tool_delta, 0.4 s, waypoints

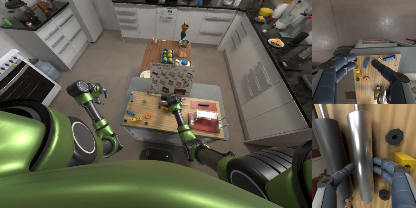R 144 886 480, 3 98 17, -13 17 -98, 41, tips 0 -30 146, 12 28 147, -12 28 147. L -382 664 390, 0 100 0, 27 0 96, 35, tips 0 26 145, 12 -26 146, -12 -26 146. Base. Head 8 62. Camera 1825, 0 88 47, 100 0 0

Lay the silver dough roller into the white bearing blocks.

R499499496500500500479t500535484i500472490m500472490 L500500500500500500501t500500500i500500500m500500500
